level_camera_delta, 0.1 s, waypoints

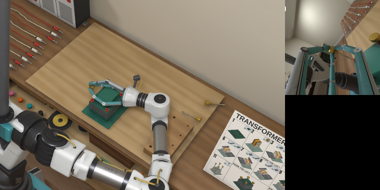R -120 1349 1033, -93 10 35, 9 99 -4, 12, tips 0 -14 199, 10 5 198, -10 6 198. Base. Camera 2343, 5 80 59, 100 -6 0

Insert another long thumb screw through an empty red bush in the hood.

R500507500499500500488t500514496i496491497m504490497 B500499500
